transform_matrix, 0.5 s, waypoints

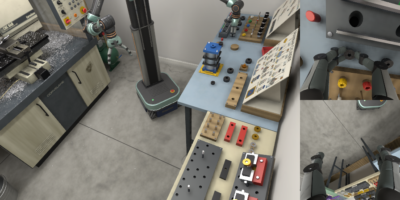R 437 -361 1098, 12 2 -99, 0 100 2, 126, tips 0 -75 146, 12 74 147, -12 74 147. L 373 617 859, 0 0 -100, -70 72 0, 19, tips 0 19 145, 12 -17 147, -12 -18 146. Base. Camera 1553 -525 1866, -65 17 -74, 41 90 -15
right matrix: -0.993 -0.003 0.116 0.437 0.000 1.000 0.023 -0.361 -0.116 0.022 -0.993 1.098; gripper: 0.126; thumb: 0.000 -0.075 0.146; index: 0.012 0.074 0.147; middle: -0.012 0.074 0.147
left matrix: -0.718 -0.696 -0.003 0.373 -0.696 0.718 0.000 0.617 0.003 0.002 -1.000 0.859; gripper: 0.019; thumb: 0.000 0.019 0.145; index: 0.012 -0.017 0.147; middle: -0.012 -0.018 0.146
base: 0.000 0.000 0.000

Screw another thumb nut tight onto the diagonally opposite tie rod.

right matrix: -0.994 -0.002 0.107 0.438 0.000 1.000 0.019 -0.362 -0.107 0.019 -0.994 1.097
left matrix: -0.608 -0.794 -0.005 0.383 -0.794 0.608 0.000 0.596 0.003 0.004 -1.000 0.911; gripper: 0.005; thumb: 0.000 0.010 0.142; index: 0.012 -0.009 0.144; middle: -0.012 -0.010 0.144
